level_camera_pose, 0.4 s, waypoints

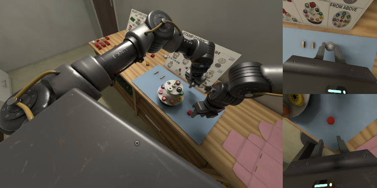R 305 489 190, 0 100 0, 100 0 9, 44. L 357 506 429, 31 93 21, 56 0 -83, 29. Camera 598, 0 83 56, 100 0 0
R576622298500600500600500509044 L589627357531593521556500417029

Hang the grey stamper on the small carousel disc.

L577603355534593515540500408024
